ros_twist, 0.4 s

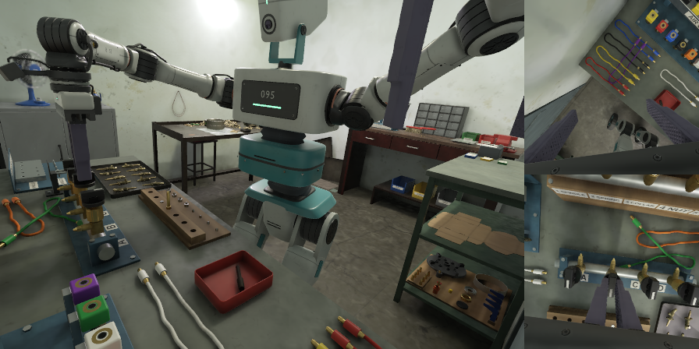R 590 -149 989, 0 0 -100, -22 -98 0, 13. L 464 464 1175, 0 0 -100, 59 -81 0, 128. Base. Camera 811 461 1195, -78 -54 -32, -59 81 8

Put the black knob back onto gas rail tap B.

right_twist: {linear: {x: 0.000, y: 0.000, z: -0.042}, angular: {x: 0.00, y: 0.00, z: 0.00}}
right_gripper: {position: 0.000}
left_twist: {linear: {x: 0.000, y: 0.000, z: 0.000}, angular: {x: 0.00, y: 0.00, z: 0.00}}
left_gripper: {position: 0.128}
cmd_vel: {linear: {x: 0.000, y: 0.000}, angular: {z: 0.000}}
